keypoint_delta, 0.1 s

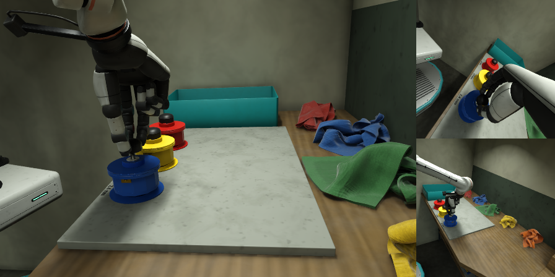R -154 176 573, 0 100 0, 12 0 99, 31, tips 21 38 177, 34 90 178, 9 91 178, -15 61 79, -31 60 72. Base. Camera 1095, -2 30 95, 100 5 0

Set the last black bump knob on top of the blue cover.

R500500500502499514498500486t502514497i499494498m500493497r500501500l501500500 B500500500
